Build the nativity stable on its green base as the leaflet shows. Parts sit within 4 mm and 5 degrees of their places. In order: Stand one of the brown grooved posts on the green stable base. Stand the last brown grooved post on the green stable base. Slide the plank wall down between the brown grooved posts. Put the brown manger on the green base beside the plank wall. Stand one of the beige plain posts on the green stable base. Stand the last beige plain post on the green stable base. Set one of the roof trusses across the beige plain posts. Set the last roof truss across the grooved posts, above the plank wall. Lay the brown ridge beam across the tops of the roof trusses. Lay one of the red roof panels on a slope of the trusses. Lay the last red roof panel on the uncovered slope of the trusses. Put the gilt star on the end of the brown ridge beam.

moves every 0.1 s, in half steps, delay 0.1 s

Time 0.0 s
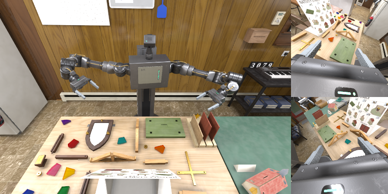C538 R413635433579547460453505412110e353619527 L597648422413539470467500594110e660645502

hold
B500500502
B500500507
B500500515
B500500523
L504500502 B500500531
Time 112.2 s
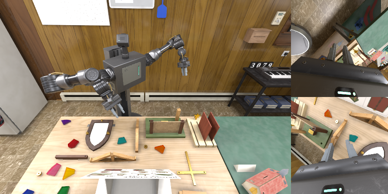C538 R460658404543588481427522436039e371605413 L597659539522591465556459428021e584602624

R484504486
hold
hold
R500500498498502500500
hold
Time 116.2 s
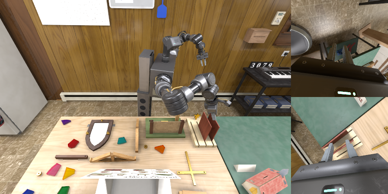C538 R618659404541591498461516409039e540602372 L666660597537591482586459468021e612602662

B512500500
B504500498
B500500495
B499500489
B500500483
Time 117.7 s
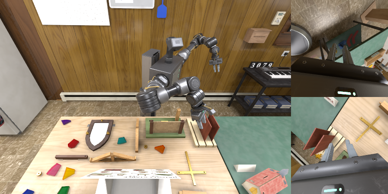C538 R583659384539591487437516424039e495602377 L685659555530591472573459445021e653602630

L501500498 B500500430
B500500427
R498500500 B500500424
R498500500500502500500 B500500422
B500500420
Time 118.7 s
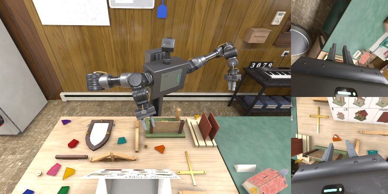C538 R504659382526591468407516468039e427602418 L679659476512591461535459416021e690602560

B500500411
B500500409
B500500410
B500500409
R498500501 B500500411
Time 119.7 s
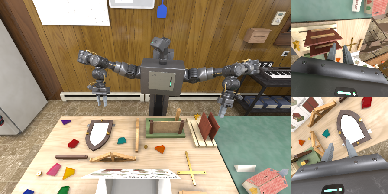C538 R424659431502591459406516530039e385602507 L621659402486591461477459412021e680602463

B500500422
B500500426
B500500430
B500500433
R501500498 B500500437
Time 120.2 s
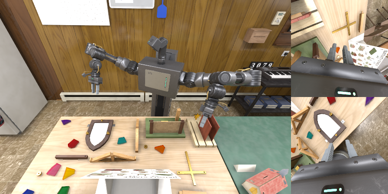C538 R401659470490591460419516557039e387602557 L580659383475591467452459423021e652602421

B500500440
B500500444
B500500450
L502500500 B500500456
B500500460
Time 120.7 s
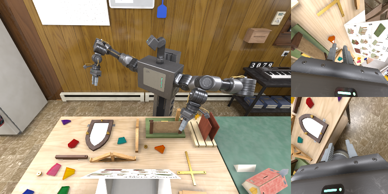C538 R392659499482591463433516572039e395602586 L550659378469591473437459434021e630602401

R502498498 B500500465
L502500500 B500500470
B500500476
B500500480
R500500498500498500500 B500500486
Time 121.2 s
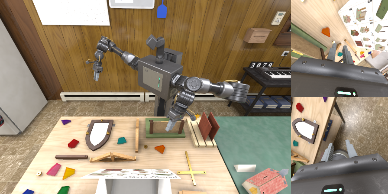C538 R391659514478591465440516579039e401602598 L535659377466591476430459441021e618602393

L502500500 B500500492
hold
hold
hold
E508500
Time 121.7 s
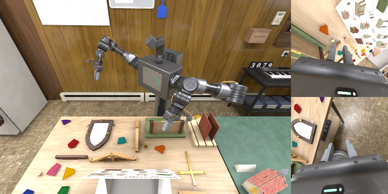C538 R390659518477591466442516580039e403602602 L531659377466591477429459443021e615602391

E527500
E555500
E585500
E615500
E639500
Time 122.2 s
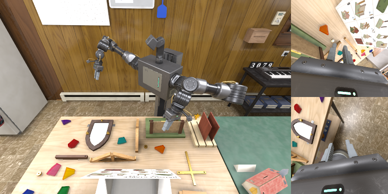C538 R390659518477591466442516580039e403602602 L531659377466591477429459443021e615602391

E657500
E668500
E672500
E667500
E655500
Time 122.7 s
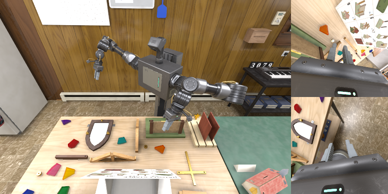C538 R390659518477591466442516580039e403602602 L531659377466591477429459443021e615602391

L498500501 E635500
R500500502 E610500
E580500
E548500
hold
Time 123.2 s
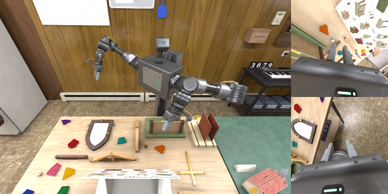C538 R390659518477591466442516580039e403602602 L531659378466591477429459443021e615602391

hold
R500500498 L502500500
hold
hold
hold
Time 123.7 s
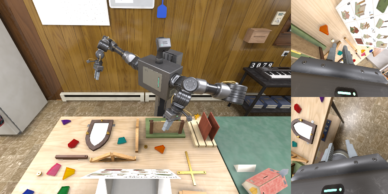C538 R390659518477591466442516580039e403602602 L531659378466591477429459443021e615602391

L509518477507498504526
L520538453516494510500
L536556426524490513500
L548560410526488514500
L557558404526488512500
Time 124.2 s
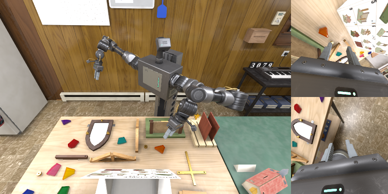C538 R390659518477591466442516580039e403602602 L537668365460591488435463434047e622616390

L561552405524486511500
L565548405525482509500e510530500
L570546402523478507500e497514495
L574546401523474505500e482502488
L573546405524472503500e471500482
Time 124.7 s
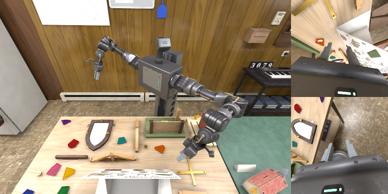C538 R390659518477591466442516580039e403602602 L553681342454589501449474418047e623623389

L571548407524468501500
L569550408522464501500
L565558414522460501500
L557564422522458501500
L544572436520462500500
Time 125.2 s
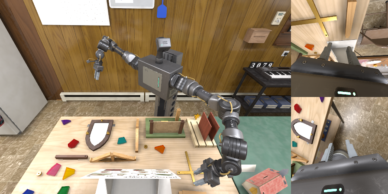C538 R390659518477591466442516580039e403602602 L570694321451587505477492403047e608624381

L528570453515468499500
L514556472508480500500
L505534487504490501500
L499514496
R500500502 L496504499500498500500
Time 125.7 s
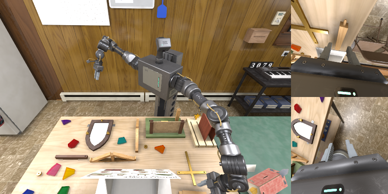C538 R390659518477591466442516580039e403602602 L574706314450586504492500400047e599632377

L498502500
R500500502
hold
hold
R500500500
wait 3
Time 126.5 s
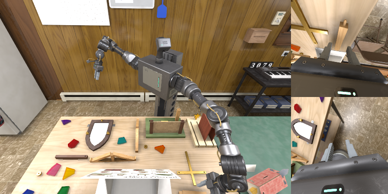C538 R390659518477591466442516580039e403602602 L574706314450587503493500400047e599632377

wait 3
L500500500500500500490
L500504500
L498508502500498500500
L498510502
L500510502500498500500
L500510502500498500500
L500512502
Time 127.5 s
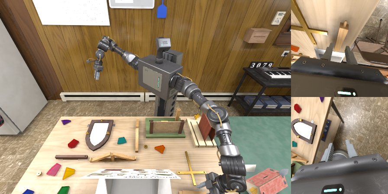C538 R390659518477591466442516580039e403602602 L573708314450587503494500400037e600633377

L500512500
L500512500
L498510500
L498510500
L500510500
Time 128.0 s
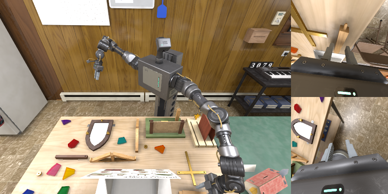C538 R390659518477591466442516580039e403602602 L573711314450587503495500400037e601635377

L500512500
L500512502
L500512502
L498510500
L498510500
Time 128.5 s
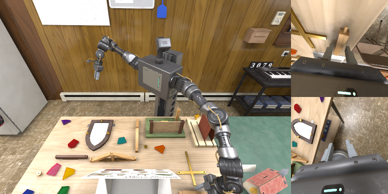C538 R390659518477591466442516580039e403602602 L573714314450587503495500400037e601637377

L498510500
L500512500
L500512500
L500510500
L500508500
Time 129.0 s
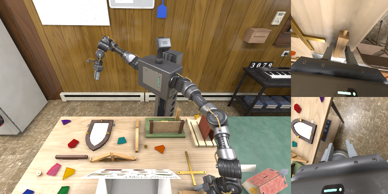C538 R390659518477591466442516580039e403602602 L573717314450587503495500400037e600639377

L500504500
hold
hold
hold
L500500500500500500463
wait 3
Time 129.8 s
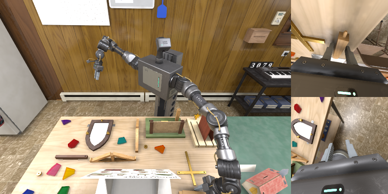C538 R390659518477591466442516580039e403602602 L573718314450587503495500400037e600639377

hold
hold
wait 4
L500484502
L501466504
L501448515
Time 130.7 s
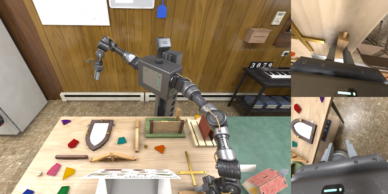C538 R390659518477591466442516580039e403602602 L573716314450587503495500400023e601637377

L500438529
L501434551
L503434572
L505436591
L506438597
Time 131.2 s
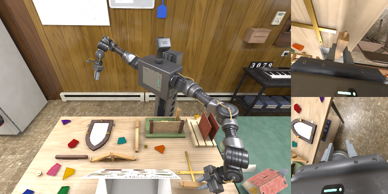C538 R390659518478591466442516580039e403602602 L573703323450587502495500400023e616631384

L502452578
L499470551
L499486522
hold
L502500500
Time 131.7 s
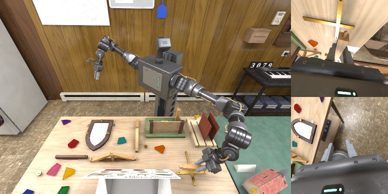C538 R390659518478591466442516580039e403602602 L574693339450587502495500400023e632635393

hold
R500500500
R500496500 L500496500
R500486500e500486500 L500486500e502486500
R500470500e500470500 L500470500e502470500
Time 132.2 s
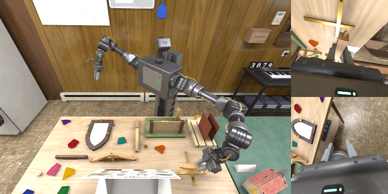C538 R390658518478591466442516580039e403602602 L574692339450587503495500400023e631635393

R500456500e500456500 L500456502e500456500
R500446502e502450500 L500446502e500452500
R500442500e502448500 L500442500e498452500
R500448500e500452500 L500446500e498454500
R500454500e500454500 L500454500e500454500
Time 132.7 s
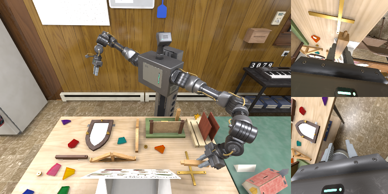C538 R390647518478591466442516580039e404592602 L574680339450587503495500400023e631626393

R500458500e500456500 L500458500e502454500
R500458500e500458500 L500456500e500456500
R500458500e500458500 L500456500e500458500
R500458502e500458500 L500458500e500458500
R500456500e500456500 L500458500e500456500
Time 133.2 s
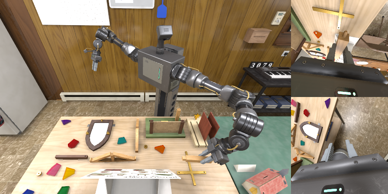C538 R390635518478591466442516580039e404579602 L574669339450587503495500400023e631613393

R500458500e500458500 L500458500e502456500
R500466500e498462500 L500464500e502460500
R500480502e498472502 L500478500e502470502
hold
R500500500
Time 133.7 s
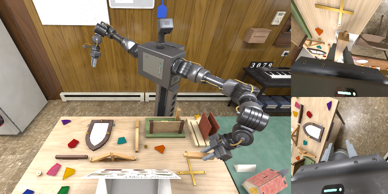C538 R390628518477591466442516580039e403572602 L574662339450587503495500400023e631605393

hold
hold
hold
hold
B500500503
B500500508
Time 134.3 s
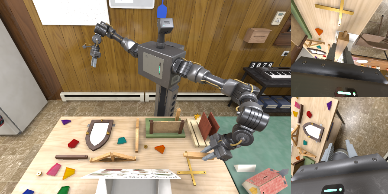C538 R390628518478591466442516580039e403571601 L574662339450587503495500400023e632604394

B500500515
B500500520
B500500526
R500500498 B500500532
L501498502 B500500538
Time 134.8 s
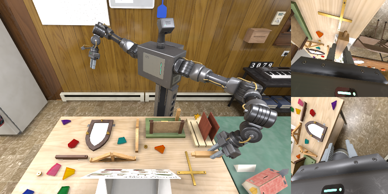C538 R391628506480591464436516575039e398571590 L589662342450587499503500400023e642604401

B500500542
B500500547
L502500501 B500500553
B500500558
B500500562
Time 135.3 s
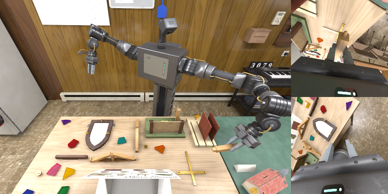C538 R397629480487591461423516562039e389571564 L621662354451587490520500402023e662605422

R501498498 L502500501 B500500566
B500500570
L502498501 B500500574
B500500576
B500500578
